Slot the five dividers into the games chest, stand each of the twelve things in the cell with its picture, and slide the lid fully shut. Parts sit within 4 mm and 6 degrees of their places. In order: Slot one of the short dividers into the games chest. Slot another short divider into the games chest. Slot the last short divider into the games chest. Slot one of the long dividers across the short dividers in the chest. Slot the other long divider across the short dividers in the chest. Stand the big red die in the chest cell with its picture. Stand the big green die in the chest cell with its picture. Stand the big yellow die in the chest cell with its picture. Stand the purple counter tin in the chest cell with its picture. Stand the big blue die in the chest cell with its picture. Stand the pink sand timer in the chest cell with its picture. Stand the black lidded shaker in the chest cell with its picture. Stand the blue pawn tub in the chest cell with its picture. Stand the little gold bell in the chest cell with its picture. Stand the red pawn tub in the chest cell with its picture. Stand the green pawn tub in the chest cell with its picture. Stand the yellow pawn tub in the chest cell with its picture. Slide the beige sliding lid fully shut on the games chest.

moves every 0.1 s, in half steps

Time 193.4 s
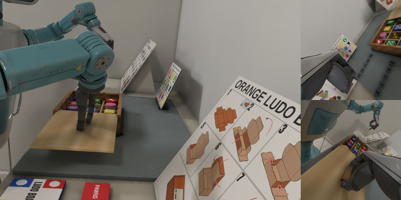C515 R464565420493600502493498600042t516516624i522577626m504569625e423531346 L451541556499600500403499526000t521456580i518452625m506457574e378524604

R498498532e515492510
R497498536
R496498537
R496500537
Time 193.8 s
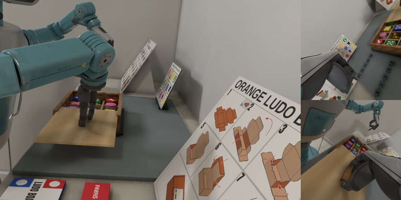C515 R463564427493600502492498600042t516516624i522577626m504569625e426530348 L451541556499600500403499526000t521456580i518452625m506457574e378524604

R496500537
R496500537
R497498536
R497498536
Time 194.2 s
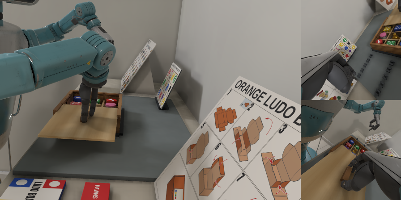C515 R462565435492600502493498600042t516516624i522576626m504569625e431530352 L451541556500600500403499526000t521456580i518452625m506457574e378524604

R497500539
R496500537
R496500537
R497500536e519492521
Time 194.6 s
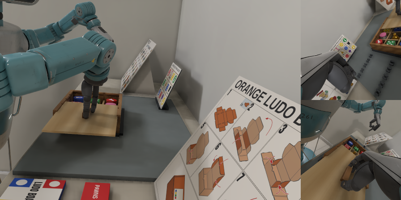C515 R462565443493600502493497600042t516516624i522576626m504569625e435529356 L451541556500600500403499526000t521456580i518452625m506457574e378524604

R496500537
R496500537
R497500539
R499500537
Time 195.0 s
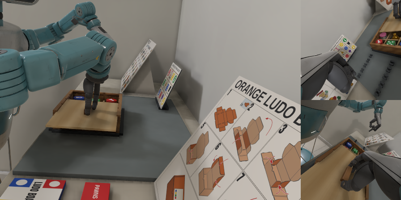C515 R461565451493600502492498600042t516516624i522576626m504569625e440528361 L451541556499600500403499526000t521456580i518452625m506457574e378524604

R497500536
R496500537
R496500537
R496500537
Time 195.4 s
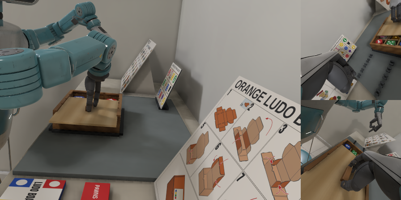C515 R460565458492600502492498600042t516516624i522576626m504569625e444528367 L451541556499600500403499526000t521456580i518452625m506457574e378524604

R497500536e518490529
R497500536
R497500539
R496500537
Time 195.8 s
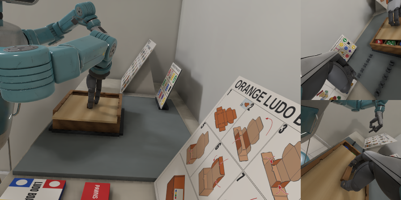C515 R460565466492600502492498600042t516516624i522576626m504569625e447527373 L451541556500600500403499526000t521456580i518452625m506457574e378524604

R496500537
R497500536
R498500529
R498500522
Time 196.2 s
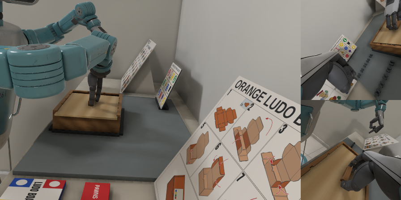C515 R459565473492600502493498600042t516516624i522576626m504569625e450526379 L451541556500600500403499526000t521456580i518452625m506457574e378524604

R499500514
R498500512
R498500512
R498500512
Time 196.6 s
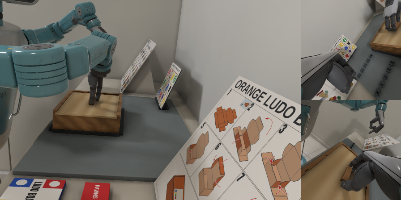C515 R459565475493600502493498600042t516516624i522576626m504569625e451526381 L451541556500600500403500526000t521456580i518452625m506457574e378524604

hold
R499500504
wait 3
Rt500505500i500496500
R500500503t500501500i500501500
Rt500499500m500501500
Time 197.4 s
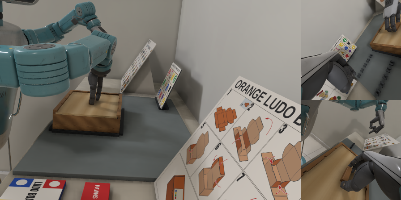C515 R459565476493600502493497600043t516514624i522576626m504569625e452526382 L451541556500600500403500526000t521456580i518452625m506457574e378524604

Rt500499500i500502500m500502500
Rt500499500i500503500m500503500
R498500499t500498500i500503500m500504500
Rt500493500i500508500m500513501
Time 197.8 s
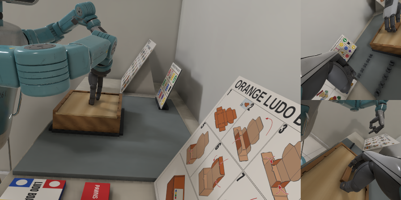C515 R459565476493600502492497600049t516512624i522578626m504572625e452526382 L451541556500600500403500526000t521456580i518452625m506457574e378524604

R501498498t499487500i500512500m500518501
R501482498t499484500i500516500m500521501
R501464496500502500500t500484499i499517499m500520499e497474498
R500456477498510499500t500487498i499515498m500518499
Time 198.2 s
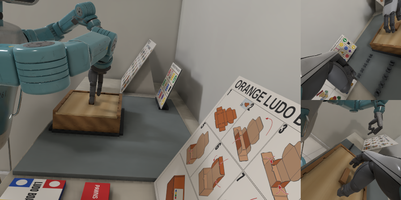C515 R459561476493600502493497600085t515495624i522596626m504595626e452524382 L451541556499600500403499526000t521456580i518452625m506457574e378524604

R503458454498520499500i500510498
R504466424500532497500t500497499i500505499
R506472403500542497500
R507474391498548499500
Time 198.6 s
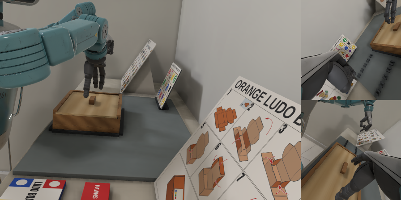C515 R460554461495600503514498599096t515488623i521606624m504606625e443519368 L451541556500600500403500526000t521456580i518452625m506457574e378524604

R507476391498548499500e423488411
R507478391497548498500e416490416
R507478391497548498500
R507480391496548499500
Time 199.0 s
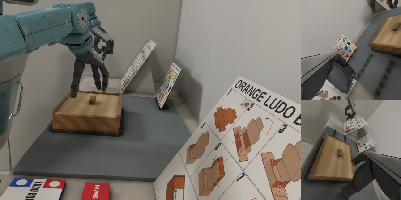C515 R461549439498600504548498588096t515488623i521606624m504606625e426518350 L451541556500600500403500526000t521456580i518452625m506457574e378524604

R507480391496548499500
R507478391496548499500
R507478391497548500500
R509480392496548499500
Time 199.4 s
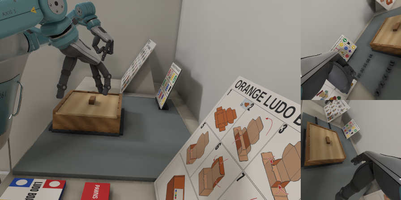C515 R463544416499600502575499566096t515488623i521606624m504606625e410521340 L451541556500600500403500526000t521456580i518452625m506457574e378524604

R508480397496546499500
R506484418497536500500
R505488443497524500500
R502496471497512500500
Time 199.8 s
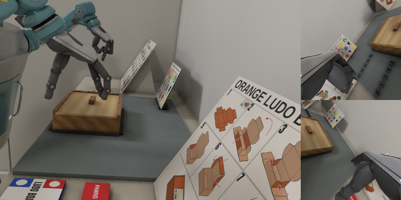C515 R464541398500600501590500544096t515488623i521606624m504606625e401524337 L451541556500600500403500526000t521456580i518452625m506457574e378524604

R500498490
hold
hold
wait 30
Lt500500501i499498500
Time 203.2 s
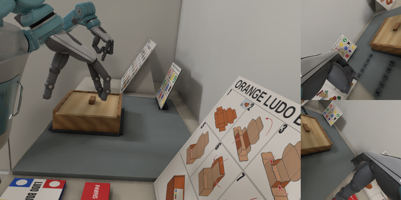C515 R464541397500600500591500542096t515488623i521606624m504606625e400524336 L451541556500600500403500526000t521456580i518452625m506457574e378524604

Lt500499511i499487503m500500508
Lt498513534i500471505m499494527
Lt495539542i502453501m498468545
Lt495551531i503457497m498446541
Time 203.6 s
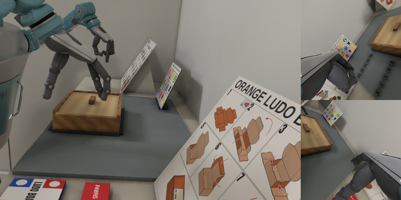C515 R464541397500600500591500542096t515488623i521606624m504606625e400524336 L451541556500600500403500526014t519467612i517424629m505451602e378524604

Lt497543512m499450523
Lt499525499i503484496m500471506
Lm500483500
hold
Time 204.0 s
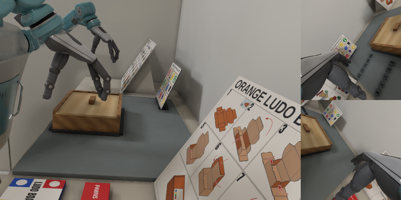C515 R464541397500600500591500542096t515488623i521606624m504606625e400524336 L451541556500600500403500526096t516510623i521398625m504400626e378524604

hold
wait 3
Li500497499
hold
hold
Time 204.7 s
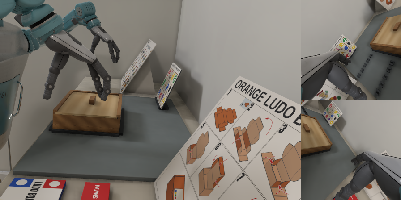C515 R464541397500600500591500542096t515488623i521606624m504606625e400524336 L451541556500600500403500526096t515512623i521395625m504394625e378524604

hold
hold
hold
hold
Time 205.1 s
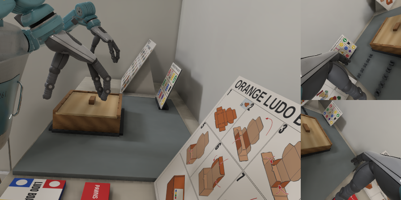C515 R464541397500600500591500542096t515488623i521606624m504606625e400524336 L451541556500600500403500526096t515512623i521395624m504394625e378524604

hold
hold
hold
hold
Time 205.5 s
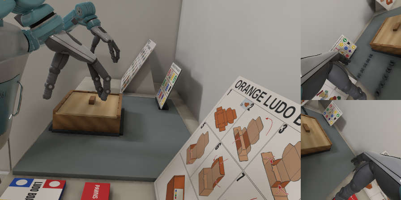C515 R464541397500600500591500542096t515488623i521606624m504606625e400524336 L451541556500600500403500526096t515512623i521395624m504394625e378524604

done
